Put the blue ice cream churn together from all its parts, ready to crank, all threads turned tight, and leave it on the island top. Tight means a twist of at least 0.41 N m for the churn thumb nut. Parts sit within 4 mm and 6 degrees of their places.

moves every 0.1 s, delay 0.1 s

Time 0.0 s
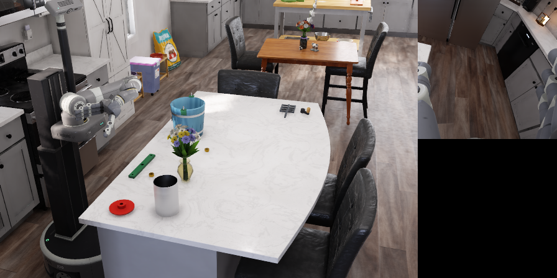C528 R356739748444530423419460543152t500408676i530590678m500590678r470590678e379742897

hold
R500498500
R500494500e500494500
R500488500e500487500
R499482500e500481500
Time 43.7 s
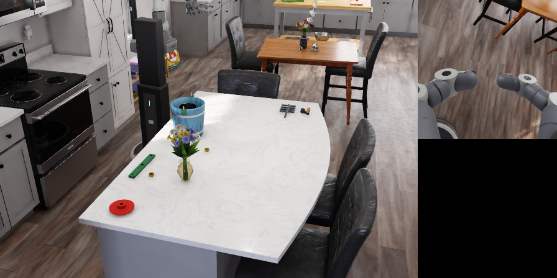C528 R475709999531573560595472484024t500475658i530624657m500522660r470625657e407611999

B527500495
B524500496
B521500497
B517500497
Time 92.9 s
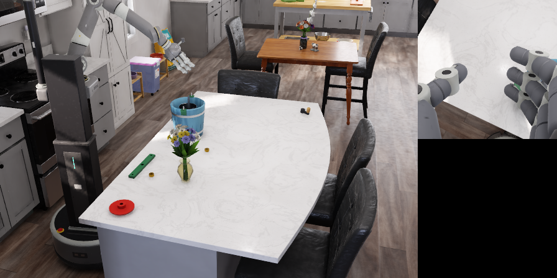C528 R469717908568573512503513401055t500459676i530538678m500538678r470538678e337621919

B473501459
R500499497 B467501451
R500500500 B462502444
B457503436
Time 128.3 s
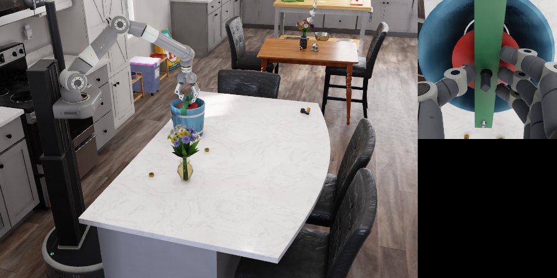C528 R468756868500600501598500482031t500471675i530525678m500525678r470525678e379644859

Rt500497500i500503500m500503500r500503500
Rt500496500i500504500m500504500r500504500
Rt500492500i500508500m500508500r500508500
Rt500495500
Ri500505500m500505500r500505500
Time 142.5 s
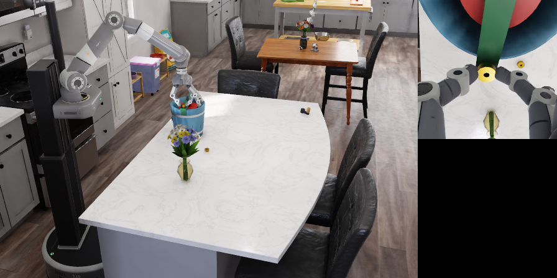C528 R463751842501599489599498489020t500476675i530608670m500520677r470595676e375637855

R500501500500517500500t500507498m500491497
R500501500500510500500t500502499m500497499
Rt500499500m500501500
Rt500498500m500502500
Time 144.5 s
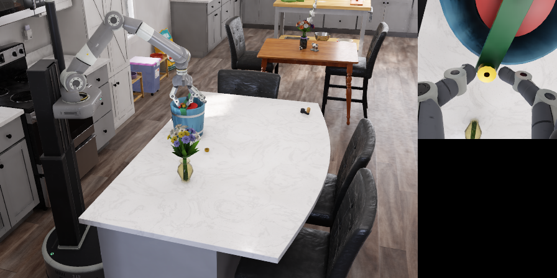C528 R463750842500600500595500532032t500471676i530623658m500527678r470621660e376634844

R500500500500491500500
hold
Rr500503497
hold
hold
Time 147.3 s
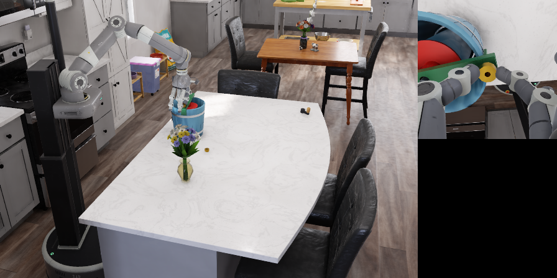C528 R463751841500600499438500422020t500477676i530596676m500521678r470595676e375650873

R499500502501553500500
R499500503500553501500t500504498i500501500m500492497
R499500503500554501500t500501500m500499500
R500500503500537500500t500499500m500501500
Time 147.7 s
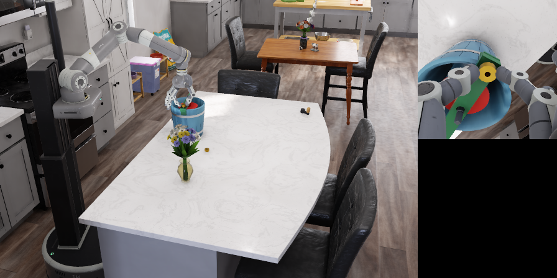C528 R463750841500600500400500492022t500477676i530596676m500522678r470595676e375660882

R500500502500507500500t500497500m500502500
R499500500501479500500t500496500m500503500e499492495
R499500499501459500500t500495500i500508496m500504500r500509496
R499501499500449500500i500517490m500503499r500519490
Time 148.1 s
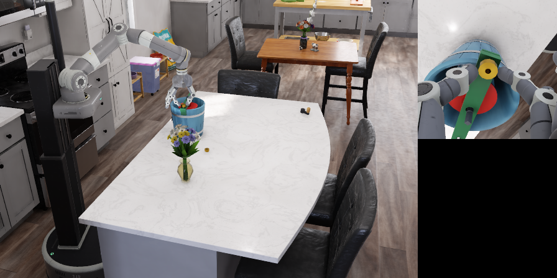C528 R463751842500600500404500471029t500473676i530598675m500526679r470597675e375658880

R500500500500446500500i500517490r500520488
R500500500500446500500i500516489r500516489
R500499500500446500500i500513490r500512491
R500499500500446500500i500510492r500508493
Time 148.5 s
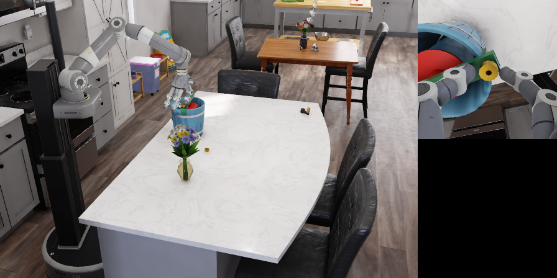C528 R463751842500600500457500410033t500471676i530618662m500527678r470620661e375647871

R500499500500446500500r500505496
R500500500500446500500r500502498
R500500500500446500500i500501499r500504496e500487480
R499500499500446500500r500503497
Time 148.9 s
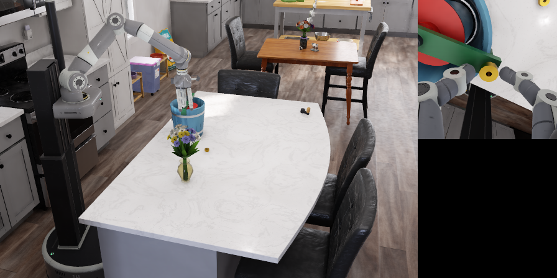C528 R463751842500600499538500407033t500471676i530624657m500527678r470622659e375640861

R499500500501447500500r500503497
R500499499501447500500r500504496
R500499499500446500500
R500500500500446500500e501493484
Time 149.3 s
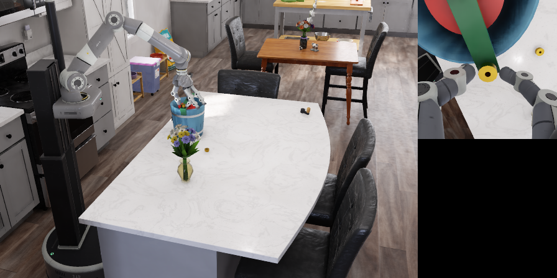C528 R463750842500600500594500465033t500471676i530624657m500527678r470622659e376636851

R500500500500446500500
R500500500500446500500t500505500m500496500r500503497
R500500500500447500500
R500500500500455500500t500505500m500496500
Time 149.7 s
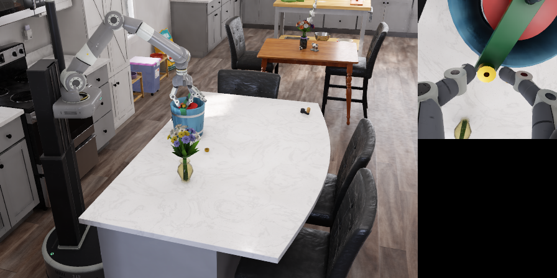C528 R463751842500600500589500546028t500473676i530624657m500525678r470621660e376633843

R500499500500468500500t500501500m500496500
R500499499500482500500m500496500
R501500500500492500500m500496500
R501500500500497500500t500502499m500500501
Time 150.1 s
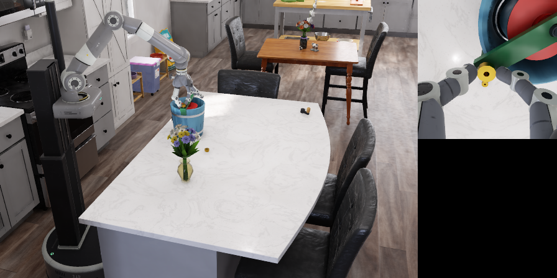C528 R463750842500600500569500572024t500474676i530624657m500521678r470621660e377632840

R500500500t500506498i500499501m500495498r500502498
Rt500509497i500493506m500490496r500499501
Rt500511496m500486494r500495504
R500500500i500492506m500487495r500493506
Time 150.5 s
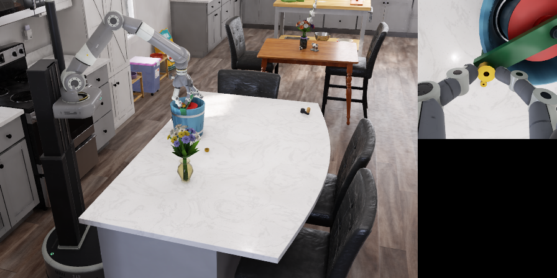C528 R463751842500600500569500573021t500475676i530619661m500520677r470619662e377632840

Ri500492506r500492506
R500500500500504500500t500510497i500492506r500493505
R500500500500522500500i500492505
R500499500500542500500i500492505r500499501e498504516
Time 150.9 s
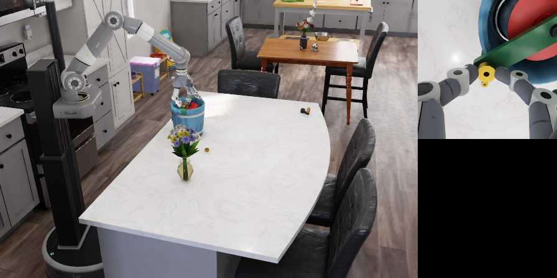C528 R463751842500600500578500562021t500476675i530610668m500520677r470607671e377632841

R500500500500551500500i500492505
R500500500500552500500i500492505
R500499500500552500500i500492504
R499500500500552500500
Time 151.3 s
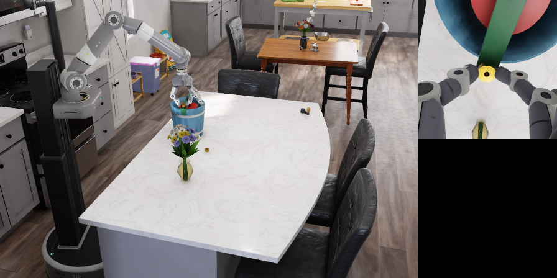C528 R463751842500600500599500488021t500476675i530600674m500520677r470608670e376635849

R499500500500552500500e498508521
R499499501500552500500i500497501m500486495
R499499501500552500500
R499500500500552500500
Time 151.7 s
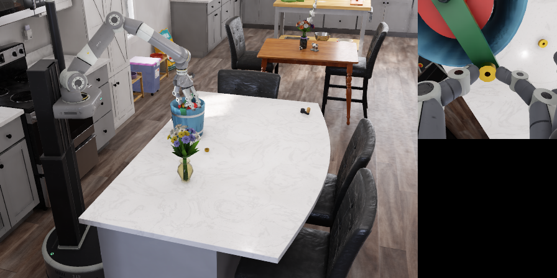C528 R463751842500600500561500421021t500477675i530595676m500521678r470608670e375639858

R499500501500552500500
R499500501500552500500e499514523
R499499501500552500500
R499499501500551500500
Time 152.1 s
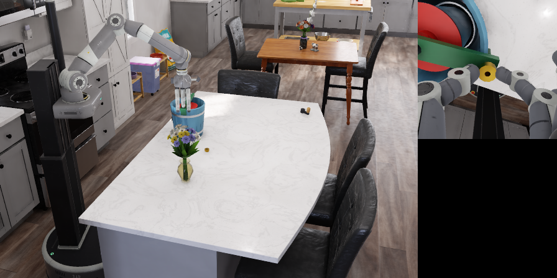C528 R463751841500600500485500401021t500477675i530595676m500521678r470608670e375645867

R499500501500551500500
R499500501500552500500
R499500502500552500500e501523522
R499500502500552500500t500506498m500488496
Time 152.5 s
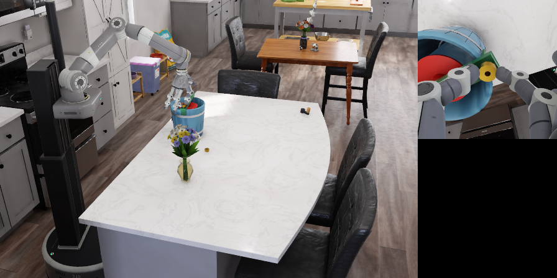C528 R463751841500600500419500441021t500477675i530595676m500521678r470608670e375653876

R499499502500552500500t500502499m500496499
R499499502501547500500t500499500m500501500
R499500502501522500500t500498500m500502500
R499501500500492500500t500497500m500503500
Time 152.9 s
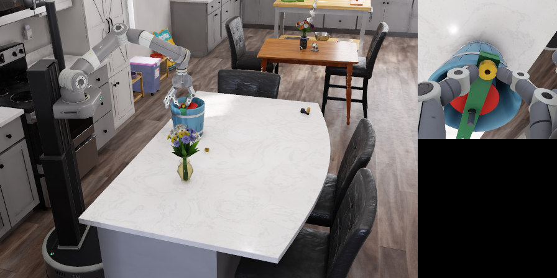C528 R463750842500600500400500498025t500475676i530595676m500523678r470608670e375661882

R499501499500468500500t500497500m500503500
R499500498500453500500t500497500
R500499499500447500500i500513493r500507495e499478482
R500500500500447500500t500498500i500517491r500512491
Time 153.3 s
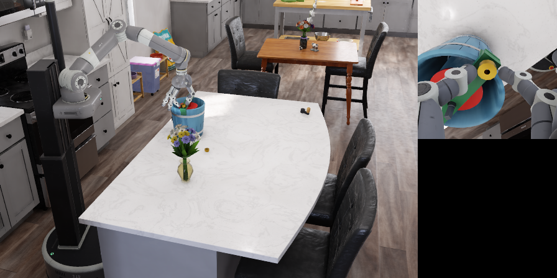C528 R462751842500600500421500439030t500472676i530598675m500526678r470610669e374653876

R500500500500447500500i500517490m500501500r500511491
R500500500500447500500i500515490r500509492
R500499500500447500500i500513490r500505496
R500499500500447500500r500507494
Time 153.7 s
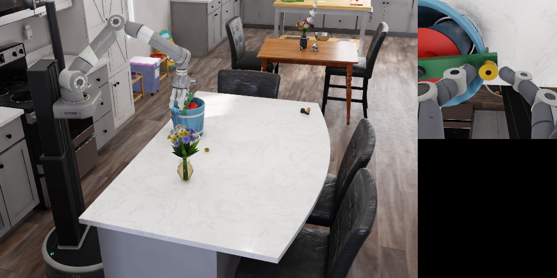C528 R462751842500600500490500400032t500471676i530619662m500527678r470618663e375644866

R500499500500447500500i500505495r500505496
R499500500500448500500r500504496e500488481
R499500500500448500500i500502499
R500500500500447500500
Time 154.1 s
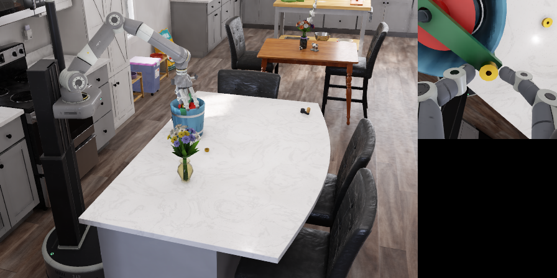C528 R462751842500600499566500425033t500471676i530624657m500527678r470623658e375638857

R500499499501447500500
R500500499500447500500
R500500499500447500500e502494484
R500500501500448500500t500504500m500495500
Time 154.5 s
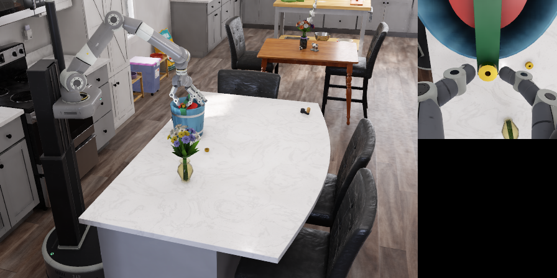C528 R462751842500600500600500497033t500471676i530625657m500527678r470624657e376634848

R500500500500448500500
R500500499500449500500t500505500m500494500
R500499499500461500500t500504500m500494500
R500499500500476500500t500501500m500498499
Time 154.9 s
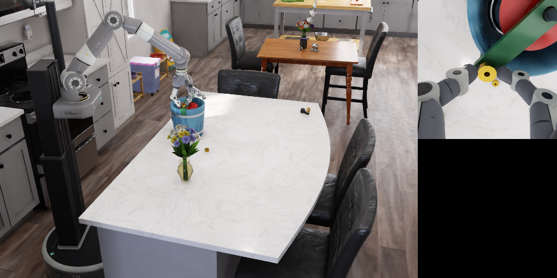C528 R463751842500600500577500563025t500475676i530625657m500523679r470624657e376632841

R500500501500487500500t500504499i500499501m500493497r500498502
R500500500500498500500t500507497i500495505m500488495r500493505
R500500499500521500500t500510497i500492507m500486495r500493506
R500500500500542500500i500492507r500492506
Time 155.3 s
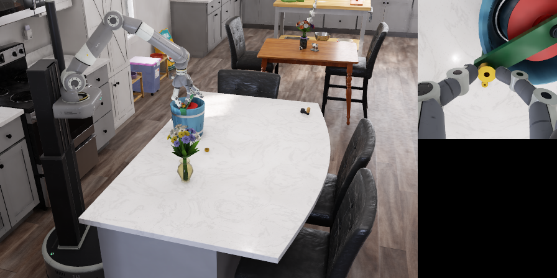C528 R462751842500600500578500562022t500476675i530620661m500521678r470619661e376632841

R500500500500551500500t500509497i500492506m500486495r500492506e499506519
R500500499500552500500i500492506r500492506
R500499499500552500500i500493505r500492505
R499500499500552500500i500493505r500492505
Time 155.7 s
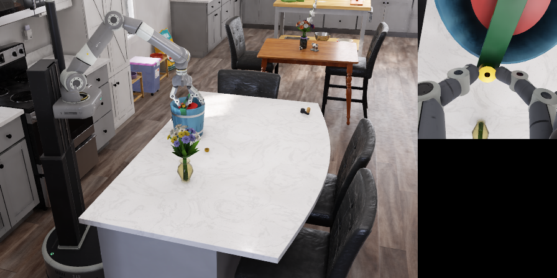C528 R463751842500600500599500488021t500476675i530611668m500521678r470610668e376635849

R499500499500552500500i500496503r500492505e499508520
R498499499500552500500i500498501r500492505
R498499500500552500500i500500499r500491504
R498500500500552500500
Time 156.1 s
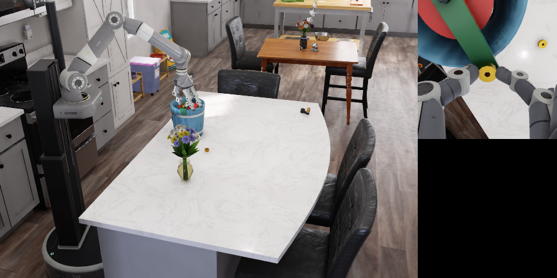C528 R463751842500600500561499421021t500476675i530604673m500521678r470599674e375638857

R498500500500552500500r500495502e499513523
R497500500500552500500
R497500501501552500500
R497499501501552501500
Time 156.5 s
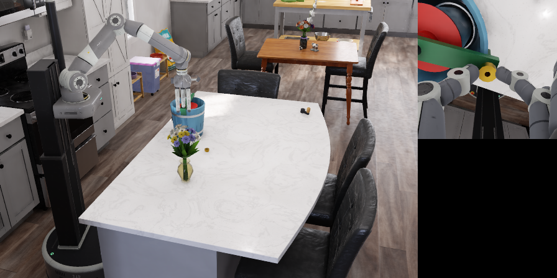C528 R463751841501600500486500401021t500476675i530602674m500521678r470595676e374644867

R497499501500552501500
R499500502500552500500e500522524
R499500502500552500500
R499500502500552500500t500506498i500505497m500489496
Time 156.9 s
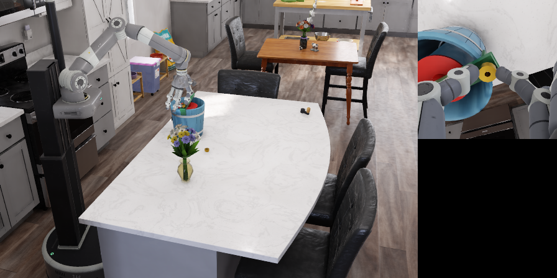C528 R463751841500600500419500441021t500476675i530602674m500521678r470595676e375653876

R499500503500552500500t500502499i500502499m500496499
R499499503501548500500t500499500i500501500m500501500
R500500503501530500500t500498500i500499501m500502500
Rt500496500m500503499
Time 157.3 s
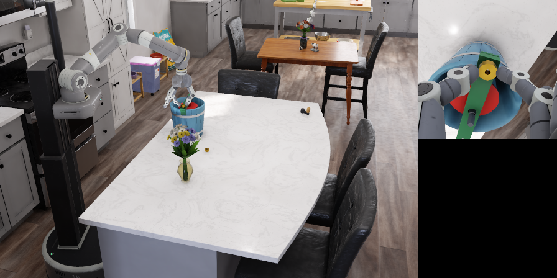C528 R462750842500600500400500503025t500476675i530603674m500524678r470595676e375661883

Rt500496500
Ri500504497m500502500r500506497
hold
Ri500512492r500512494
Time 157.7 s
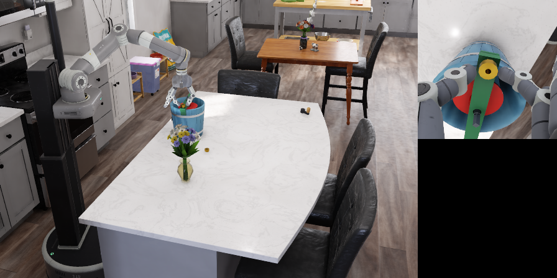C528 R463751842500600500400500503031t500472675i530600675m500526678r470599674e375662883

R499500499500496500500i500518488r500518490
R499500497500488500500t500499500i500515489r500519488
R499500497500476500500i500516487r500514490
R500500498500462500500r500507494
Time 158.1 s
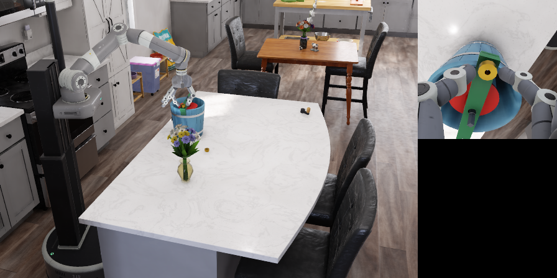C528 R462751841500600500401500484032t500471675i530613666m500526678r470619662e375659881

R500500499500453500500i500510492r500505496
R500499500500451500500r500503497e499480484
R500499500500451500500i500508493r500502498
R500500500500451500500i500504496r500502498
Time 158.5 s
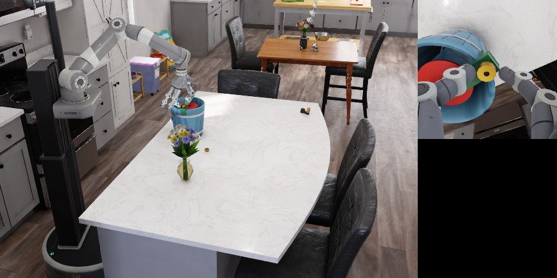C528 R462751841500600500438500422032t500471675i530623659m500526678r470622660e375650873

R500500499500451500500r500504496
R500499500500451500500
R500499500500451500500
R499500500500451500500r500504496
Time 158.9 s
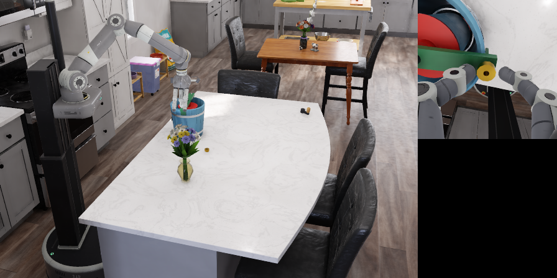C528 R462751841500600500509500400032t500471675i530625657m500526678r470622660e375642864

R499500500500451500500e499489482
R500500500500452500500
R500500500500452500500
R500499500501451500500
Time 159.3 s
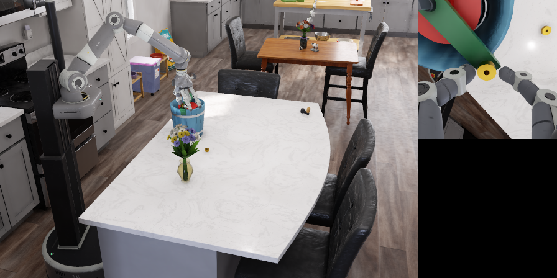C528 R462751841500600499574500433032t500471675i530625657m500526678r470622660e375637855

R500499499501451500500t500504500m500495500r500503497
R500499499500451500500
R499500500500458500500m500495500e501496489
R500500500500470500500t500504501m500499500
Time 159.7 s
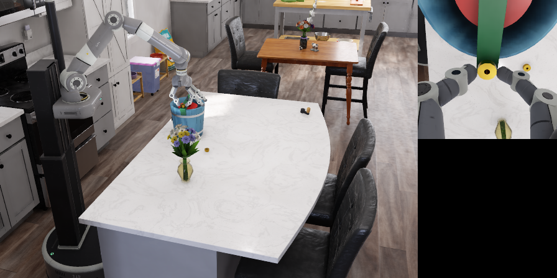C528 R462751841500600500600500499025t500474675i530625657m500523678r470621660e376634848

R500500501500482500500t500504501
R500500500500492500500t500504500
R500500500500509500500t500502499i500499501m500494498r500503497
R500500500500533500500t500505497i500494505m500488496r500499500
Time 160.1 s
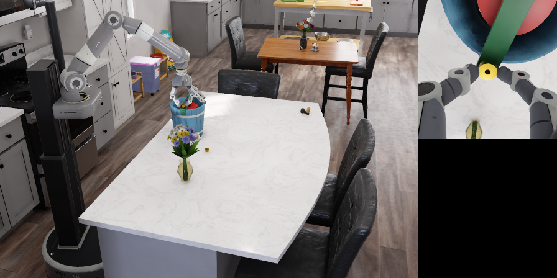C528 R462751841500600500600500509023t500476676i530625657m500523678r470621661e376634847

R500500500500548500500t500508496i500493506m500483494r500496503
R500500500500553500500i500492506m500485495r500494505
R500500500500553500500t500509497i500492506r500495504
R500500500500552500500i500492506r500496502e499510522
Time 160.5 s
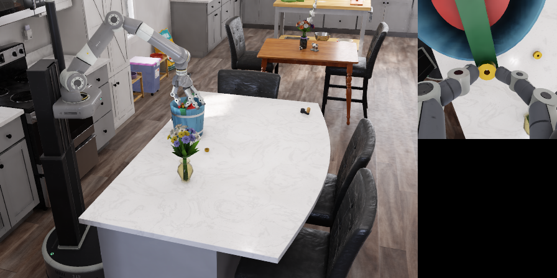C528 R462751841500600500578500437021t500476675i530616664m500520678r470612667e375637854

R500500500500552500500i500492505r500497502
R500500500500553500500i500492505r500497502
R500500500500553500500i500492505r500494503
R500500500500552500500i500492505r500496502
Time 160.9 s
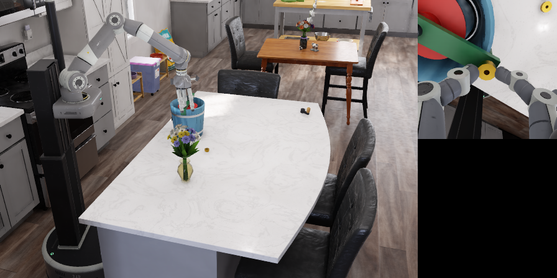C528 R462751841500600500509500400021t500476675i530606670m500520678r470607671e375642863

R501500499499552500500i500492504r500497502e500518524
R501500499499552500500i500493504r500495503
R501500499500552500500i500494503r500495502
R501500499500553500500r500498501
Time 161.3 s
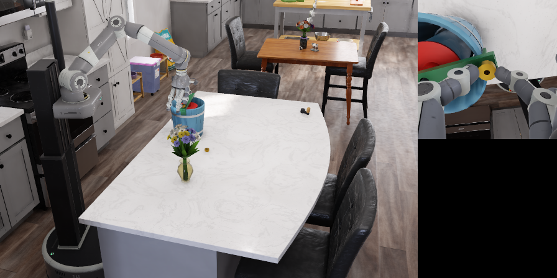C528 R462751841500600500434500425021t500476675i530597675m500520678r470600674e375650873

R501500499500553500500r500498501
R501500498499552500500r500497501e502526521
R500500498500552500500
R500500498500552500500
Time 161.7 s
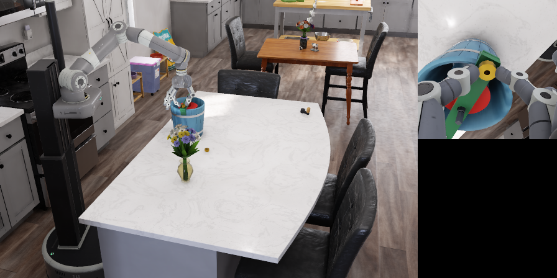C528 R462751842500600500400500495020t500477675i530595676m500521678r470597675e375660882

R500500498500552500500t500505499m500493498
R500499498500552501500t500499500m500499500r500502500
R500500498500536501500t500498500m500501500
R500501498500507500500t500497500m500502500
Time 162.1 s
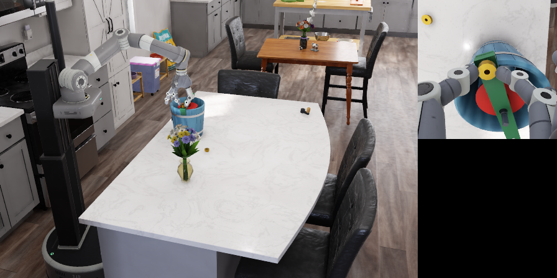C528 R462751841500600500421500561024t500475676i530595676m500523679r470599675e376671888

R499501498500480500500t500496500m500503499
R499501499500462500500t500497500
R500500499500453500500i500505497m500503500r500504497e498478488
R500499499500450500500t500499500i500517491r500512493
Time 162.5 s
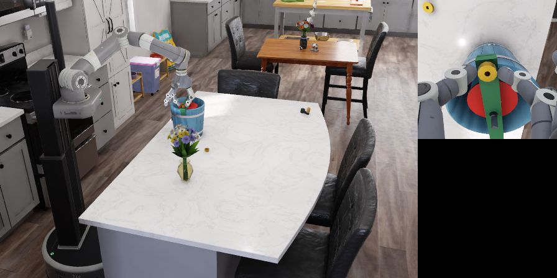C528 R462751841500600500401500517030t500472676i530596676m500525678r470600675e375664884

R500499500500450500500t500499500i500517491r500514491
R500500501500451500500i500516490m500501500r500514491
R500500500500451500500i500511491r500510492
R500500500500450500500i500509492r500511491
